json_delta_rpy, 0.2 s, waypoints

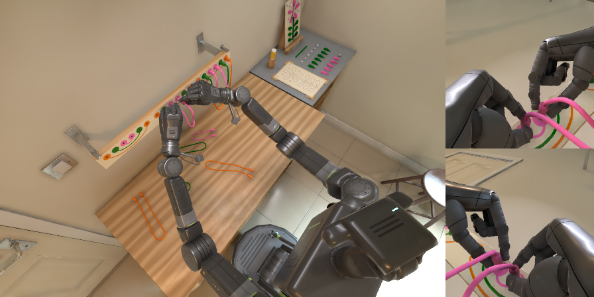R 683 -125 473, 72 64 -26, -2 39 92, 1, tips 16 35 124, 16 58 125, 6 45 63, -10 43 56, -22 42 51. L 684 -80 473, 76 -60 -23, 2 39 -92, 2, tips 14 -35 125, 16 -58 127, 7 -45 64, -11 -42 56, -22 -42 51. Base. Camera 211 189 1100, 32 -35 -88, -77 -64 -2

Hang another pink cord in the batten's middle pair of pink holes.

{"right": {"position": {"x": 3.6, "y": -0.1, "z": -0.8}, "rotation": {"roll": 0.0, "pitch": 0.0, "yaw": -0.1}, "grip": 0.00, "thumb": {"thumb_x": 2.2, "thumb_y": 24.2, "thumb_z": -10.4}, "index": {"index_x": 4.2, "index_y": -23.4, "index_z": -10.5}, "middle": {"middle_x": 0.0, "middle_y": 0.1, "middle_z": 0.0}, "ring": {"ring_x": -0.1, "ring_y": 0.1, "ring_z": 0.6}, "little": {"little_x": 0.4, "little_y": -0.1, "little_z": -0.1}}, "left": {"position": {"x": 3.0, "y": 0.2, "z": -0.9}, "grip": 0.00, "thumb": {"thumb_x": 1.8, "thumb_y": -15.0, "thumb_z": -4.9}, "index": {"index_x": 2.0, "index_y": 13.7, "index_z": -4.9}, "middle": {"middle_x": 0.0, "middle_y": 0.2, "middle_z": -0.8}, "ring": {"ring_x": -0.2, "ring_y": -0.3, "ring_z": 0.0}, "little": {"little_x": 0.5, "little_y": 0.5, "little_z": 0.2}}}
